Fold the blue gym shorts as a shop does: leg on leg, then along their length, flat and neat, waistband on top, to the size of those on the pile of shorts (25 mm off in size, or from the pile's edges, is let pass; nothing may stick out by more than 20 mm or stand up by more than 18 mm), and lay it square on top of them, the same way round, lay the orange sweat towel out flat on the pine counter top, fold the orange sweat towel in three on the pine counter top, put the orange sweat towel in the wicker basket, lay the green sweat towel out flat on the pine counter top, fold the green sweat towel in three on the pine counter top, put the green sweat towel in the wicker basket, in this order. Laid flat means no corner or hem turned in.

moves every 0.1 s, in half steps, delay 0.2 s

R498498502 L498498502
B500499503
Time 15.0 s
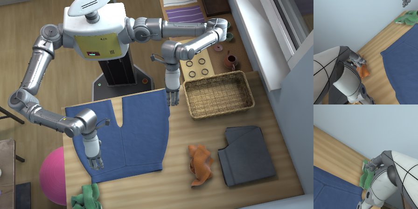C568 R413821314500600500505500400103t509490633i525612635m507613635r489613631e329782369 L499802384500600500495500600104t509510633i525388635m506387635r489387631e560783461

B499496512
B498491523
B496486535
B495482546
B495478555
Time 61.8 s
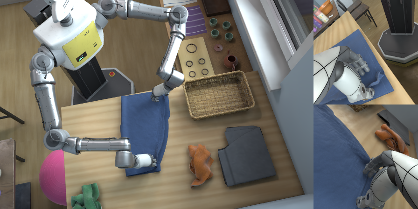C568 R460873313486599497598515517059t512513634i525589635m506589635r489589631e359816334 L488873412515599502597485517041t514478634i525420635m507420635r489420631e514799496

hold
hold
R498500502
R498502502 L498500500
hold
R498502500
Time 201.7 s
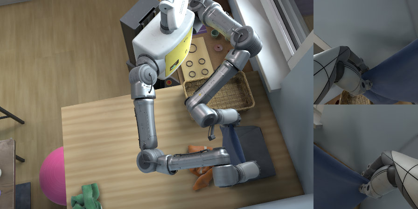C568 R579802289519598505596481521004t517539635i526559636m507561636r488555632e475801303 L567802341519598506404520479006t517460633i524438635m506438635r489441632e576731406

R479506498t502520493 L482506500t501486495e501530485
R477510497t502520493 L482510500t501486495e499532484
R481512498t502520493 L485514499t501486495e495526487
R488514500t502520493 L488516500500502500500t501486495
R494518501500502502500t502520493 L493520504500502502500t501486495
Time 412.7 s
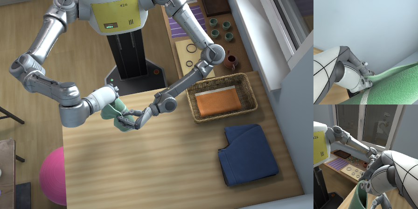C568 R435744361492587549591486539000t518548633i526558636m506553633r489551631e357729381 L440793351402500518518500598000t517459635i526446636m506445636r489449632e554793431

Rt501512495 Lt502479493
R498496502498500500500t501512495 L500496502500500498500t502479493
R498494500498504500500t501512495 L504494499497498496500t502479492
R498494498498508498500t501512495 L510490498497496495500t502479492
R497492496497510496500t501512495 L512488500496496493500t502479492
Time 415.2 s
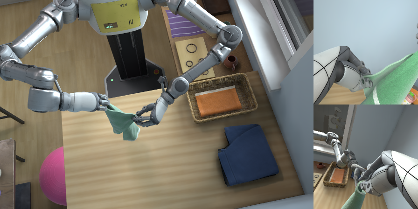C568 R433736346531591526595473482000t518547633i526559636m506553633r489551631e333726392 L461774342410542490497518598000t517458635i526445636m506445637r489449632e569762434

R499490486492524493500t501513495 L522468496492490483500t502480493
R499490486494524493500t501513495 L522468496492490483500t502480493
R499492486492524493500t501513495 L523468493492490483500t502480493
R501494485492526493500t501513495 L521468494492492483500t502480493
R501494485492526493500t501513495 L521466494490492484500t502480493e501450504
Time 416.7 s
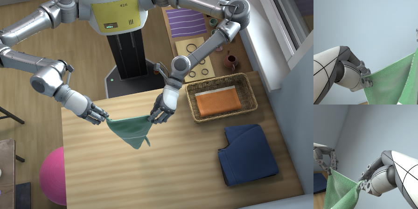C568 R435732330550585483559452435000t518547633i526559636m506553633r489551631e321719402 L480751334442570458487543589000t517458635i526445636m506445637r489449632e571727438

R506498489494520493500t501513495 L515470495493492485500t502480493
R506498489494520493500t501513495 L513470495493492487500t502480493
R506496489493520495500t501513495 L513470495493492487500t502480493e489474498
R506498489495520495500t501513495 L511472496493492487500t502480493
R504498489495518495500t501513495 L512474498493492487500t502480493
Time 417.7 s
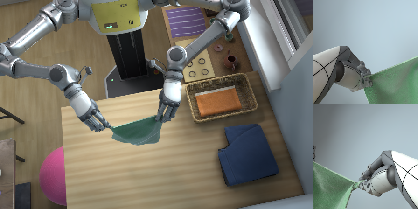C568 R438731321546577456528441424000t518547633i526559636m506553633r489551631e327731394 L488737329468575442487557581000t517458635i526445636m506445637r489449632e567714439

R505498493497512496500t501513495 L506482499496496491500t502480493
R505498495495512497500t501513495 L504482499496496493500t502480493
R504500497497510496500t501513495 L504484499497496495500t502480493
R504498497498508498500t501513495 L504486499497496495500t502480493
Rt501513495 Lt502480493
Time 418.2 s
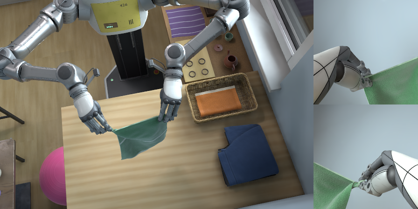C568 R439731318543575449518438424000t518547633i526559636m506553633r489551631e330733392 L490733327476574438487561578000t517458635i526445636m506445637r489449632e566712439

Rt501513495 Lt502480493
Rt501513495 Lt502480493
Rt501513495 Lt502480493
Rt501513495 Lt502480493
Rt501513495 Lt502480493
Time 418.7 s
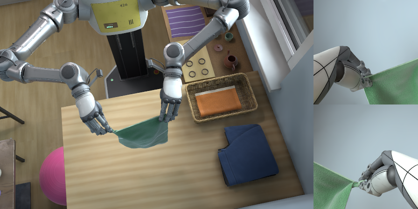C568 R440731318542574447515437424000t518547634i526559636m506553633r489551631e332733391 L491731327478574436488563577000t517458635i526445636m506445637r489449632e565711439

R500500502t501513495 Lt502480493
Rt501513495 Lt502480493
Rt501513495 Lt502480493
Rt501513495 Lt502480493
Rt501513495 Lt502480493
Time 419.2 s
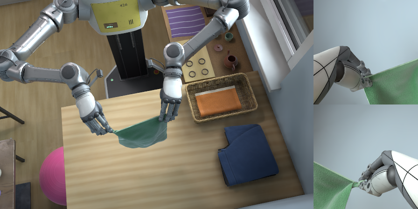C568 R440731317542574447515437424000t518547633i526559636m506553633r489551631e332734390 L491731327478574436488563577000t517458635i526445636m506445637r489449632e565711439

Rt501513495 Lt502480493
Rt501513495 Lt502480493
Rt501513495 Lt502480493
Rt501513495 Lt502480493
Rt501513495 Lt502480493
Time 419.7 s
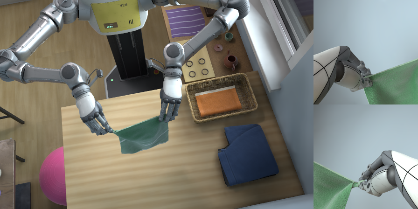C568 R440731317542574447515437424000t518547633i526559636m506553633r489551631e332734390 L491731327478574436488563577000t517458635i526445636m506445637r489449632e565711439

Rt501513495 Lt502480493
Rt501513495 Lt502480493
Rt501513495 Lt502480493
Rt501513495 Lt502480493
Rt501513495 Lt502480493
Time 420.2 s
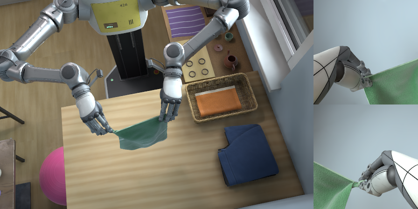C568 R440731317542574447515437424000t518547634i526559636m506553633r489551631e332734390 L491731327478574436488563577000t517458635i526445636m506445637r489449632e565711439

Rt501513495 Lt502480493
Rt501513495 Lt502480493
Rt501513495 Lt502480493
Rt501513495 Lt502480493
Rt501513495 Lt502480493
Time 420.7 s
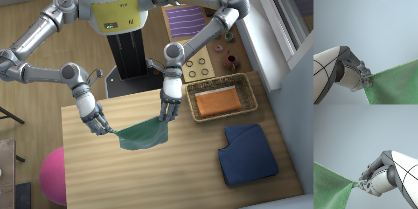C568 R440731317542574447515437424000t518547633i526559636m506553633r489551631e332734390 L491731327478574436488563577000t517458635i526445636m506445637r489449632e565711439

Rt501513495 Lt502480493
Rt501513495 Lt502480493
Rt501513495 Lt502480493
Rt501513495 Lt502480493
Rt501513495 Lt502480493
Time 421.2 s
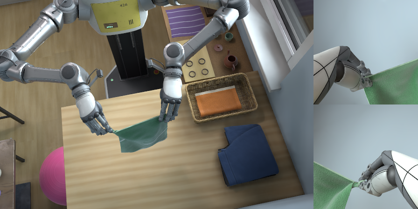C568 R440731317542574447515437424000t518547633i526559636m506553633r489551631e332734390 L491731327478574436488563577000t517458635i526445636m506445637r489449632e565711439

Rt501513495 Lt502480493
Rt501513495 Lt502480493
Rt501513495 Lt502480493
Rt501513495 Lt502480493
Rt501513495 Lt502480493
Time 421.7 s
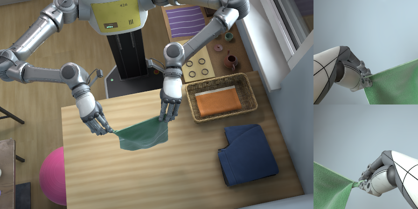C568 R440731317542574447515437424000t518547633i526559636m506553633r489551631e332734390 L491731327478574436488563577000t517458635i526445636m506445637r489449632e565711439

Rt501513495 Lt502480493
Rt501513495 Lt502480493
Rt501513495 Lt502480493
Rt501513495 Lt502480493
Rt501513495 Lt502480493
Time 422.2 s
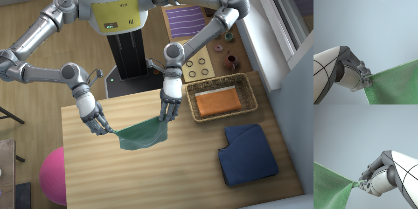C568 R440731317542574447515437424000t518547633i526559636m506553633r489551631e332734390 L491731327478574436488563577000t517458635i526445636m506445637r489449632e565711439

Rt501513495 Lt502480493
Rt501513495 Lt502480493
Rt501513495 Lt502480493
Rt501513495 Lt502480493
Rt501513495 Lt502480493
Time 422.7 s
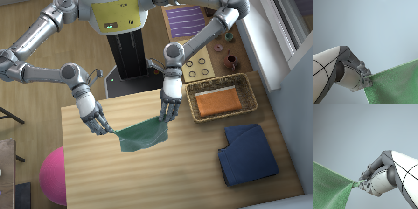C568 R440731317542574447515437424000t518547633i526559636m506553633r489551631e332734390 L491731327478574436488563577000t517458635i526445636m506445637r489449632e565711439

Rt501513495 Lt502480493
Rt501513495 Lt502480493
Rt501513495 Lt502480493
Rt501513495 Lt502480493
Rt501513495 Lt502480493
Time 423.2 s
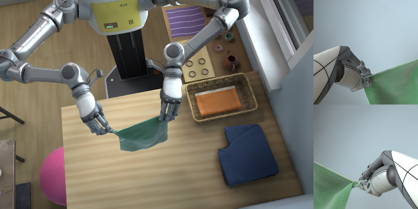C568 R440731317542574447515437424000t518547633i526559636m506553633r489551631e332734390 L491731327478574436488563577000t517458635i526445636m506445637r489449632e565711439

Rt501513495 Lt502480493
Rt501513495 Lt502480493
Rt501513495 Lt502480493
R500500498t501513495 L500500498t502480493
R503506485t501513495 L503506485t502480493
R506512472t501513495 L504512473498500500500t502480493e490512480
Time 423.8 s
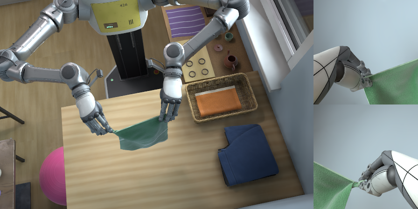C568 R440731317542574447515437424000t518547633i526559636m506553633r489551631e332734390 L491731327478574436488563577000t517458635i526445636m506445637r489449632e565711439

R507518464498502498500t501513495 L507518464t502480493
R506520462t501513495 L506520462t502480493
R506520462498500498500t501513495e520518488 L506520462498500500500t502480493
R506520462498500498500t501513495 L506520462t502480493
R506524460t501513495 L508524460496498501500t502480493
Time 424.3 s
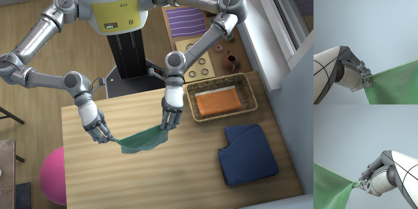C568 R441735309542573446514436424000t518547633i526559636m506553633r489551631e336738388 L492735319478574436488563577000t517458635i526445636m506445637r489449632e563714434

R507528458t501513495 L507528458t502480493
R509530455498502498500t501513495 L507532456t502480493e480534465
R509532453496502499500t501513495 L509532453498500498500t502480493e481536467
R509534453t501513495 L509534453496500499500t502480493e479540466
R507536456498500498500t501513495 L507536456t502480493
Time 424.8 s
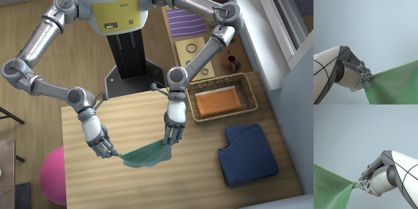C568 R444743296542572445513435425000t518547634i526559636m506553633r489551631e343745384 L494743305479573435487564576000t517458635i526445636m506445637r489449632e559724425

R507538454498500498500t501513495 L507538456496498501500t502480493
R508540451t501513495 L508540451t502480493
R511544447500500500500t501513495e550528485 L509546445500500500500t502480493
R510550451502500500500t501513495e550524485 L508550451504502499500t502480493
R506552468504500501500t501513495 L504554471504502499500t502480493
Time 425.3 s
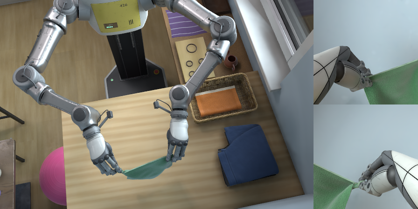C568 R446753284543571444513434426000t518547634i526559636m506553633r489551631e350752382 L496753293479571433487566574000t517458635i526445636m506445637r489449632e554733419

R499558496505500503500t501513495 L500556498504502501500t502480493
R494558528505498503500t501513495 L496558527506500501500t502480493e507530503
R490556549506498501500t501513495 L492556549506500501500t502480493e514518509
R488550558507498503500t501513495 L488550560508502498500t502480493e522516516
R489546564507498503500t501513495 L489546566508502498500t502480493e527512521
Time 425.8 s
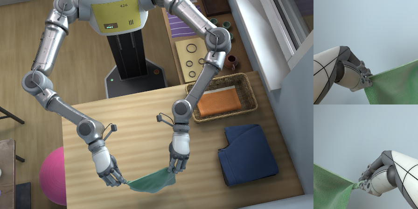C568 R447770279542575448515438423000t518547634i526559636m506553633r489551631e352760382 L497770289478575437488562578000t517458635i526445636m506445637r489449632e553742417

R488542568507498503500t501513495 L488540570508502500500t502480493
R488544572509498504500t501513495 L488544572508502500500t502480493
R488544572509498504500t501513495e466510515 L486542570510504500500t502480493
R488546570509498504500t501513495 L486546568510504498500t502480493
R487548566509498504500t501513495 L487550566510502498500t502480493e515510515
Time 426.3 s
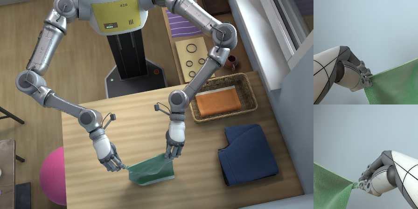C568 R444782295541578453517443420000t518547633i526559636m506553633r489551631e343765385 L494782305478578442489557581000t517458635i526445636m506445637r489449632e560744422

R489552564509498504500t501513495 L489554566510502498500t502480493e513508514
R491554563509496506500t501513495 L489554564510502498500t502480493
R489556564509496506500t501513495 L488554562510504498500t502480493
R488558562509498506500t501513495 L488556562510504498500t502480493
R490556561509498504500t501513495e486518513 L490556561512502498500t502480493
